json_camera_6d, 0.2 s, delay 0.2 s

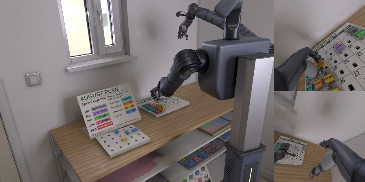R 343 -397 1529, 6 94 34, -29 -31 90, 96, tips 15 -12 123, 21 106 124, 4 106 125, -13 107 122, -28 104 102. L 169 70 1749, 1 92 38, 58 31 -75, 17, tips 15 -31 124, 24 -63 125, 7 -63 125, -10 -43 56, -22 -42 51. Base. Camera 745, -6 -94 -34
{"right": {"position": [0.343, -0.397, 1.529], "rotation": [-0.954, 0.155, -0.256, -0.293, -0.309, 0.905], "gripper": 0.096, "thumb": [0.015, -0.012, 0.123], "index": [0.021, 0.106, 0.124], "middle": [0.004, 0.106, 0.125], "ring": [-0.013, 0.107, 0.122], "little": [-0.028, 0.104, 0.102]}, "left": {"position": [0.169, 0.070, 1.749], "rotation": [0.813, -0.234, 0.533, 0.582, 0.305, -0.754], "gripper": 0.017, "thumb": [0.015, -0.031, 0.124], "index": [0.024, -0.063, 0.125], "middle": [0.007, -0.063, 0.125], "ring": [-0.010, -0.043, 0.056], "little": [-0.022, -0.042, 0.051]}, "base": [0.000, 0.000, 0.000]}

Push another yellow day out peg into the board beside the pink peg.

{"right": {"position": [0.343, -0.397, 1.529], "rotation": [-0.954, 0.155, -0.256, -0.293, -0.308, 0.905], "gripper": 0.096, "thumb": [0.015, -0.012, 0.123], "index": [0.021, 0.106, 0.124], "middle": [0.004, 0.106, 0.125], "ring": [-0.013, 0.107, 0.122], "little": [-0.028, 0.104, 0.102]}, "left": {"position": [0.167, 0.073, 1.751], "rotation": [0.814, -0.242, 0.527, 0.580, 0.311, -0.753], "gripper": 0.002, "thumb": [0.016, -0.046, 0.119], "index": [0.023, -0.055, 0.123], "middle": [0.006, -0.055, 0.122], "ring": [-0.010, -0.043, 0.056], "little": [-0.021, -0.041, 0.052]}, "base": [0.000, 0.000, 0.000]}
